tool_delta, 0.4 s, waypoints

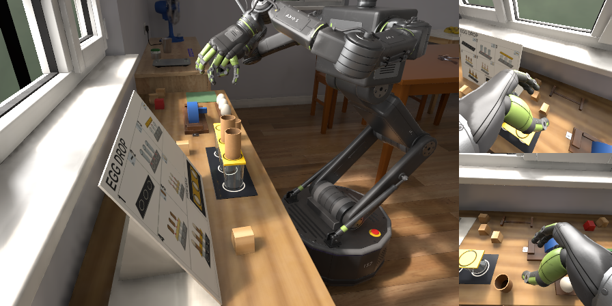R -22 293 1114, -6 83 -55, -99 1 13, 59, tips 15 10 124, 24 84 125, 6 83 125, -10 40 66, -21 39 60. L -61 202 942, -46 82 33, 58 0 81, 58, tips 15 -10 124, 24 -84 126, 7 -83 125, -9 -40 66, -21 -39 59. Base. Camera 482, 0 46 89, 100 1 0

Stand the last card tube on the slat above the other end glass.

R496501497500500500501t500499500i500501500m500500500r500501500l501500500 L411576579485499523500t500500500i500500500m500499500r500500500l500500499 B500500500
